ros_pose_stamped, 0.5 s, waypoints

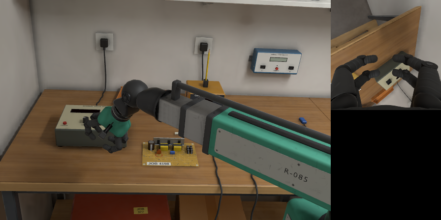R 592 -482 157, 43 -37 -82, 81 -24 53, 29, tips 18 -24 130, 18 21 131, -18 21 131, -18 -21 131. Camera 472 464 756, -7 -89 -46, -100 5 6
pose: {position: {x: 0.5919, y: -0.4821, z: 0.1567}, orientation: {x: 0.785, y: 0.544, z: 0.074, w: 0.287}}
gripper: {position: 0.0289}
thumb: {thumb_x: 0.0184, thumb_y: -0.0237, thumb_z: 0.1304}
index: {index_x: 0.0184, index_y: 0.0212, index_z: 0.1308}
middle: {middle_x: -0.0184, middle_y: 0.0212, middle_z: 0.1308}
ring: {ring_x: -0.0184, ring_y: -0.0212, ring_z: 0.1308}

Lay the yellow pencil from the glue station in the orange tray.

pose: {position: {x: 0.5014, y: -0.5863, z: 0.1609}, orientation: {x: 0.924, y: 0.224, z: 0.128, w: 0.283}}
gripper: {position: 0.0254}
thumb: {thumb_x: 0.0184, thumb_y: -0.0211, thumb_z: 0.1303}
index: {index_x: 0.0184, index_y: 0.0210, index_z: 0.1309}
middle: {middle_x: -0.0184, middle_y: 0.0210, middle_z: 0.1309}
ring: {ring_x: -0.0184, ring_y: -0.0209, ring_z: 0.1309}
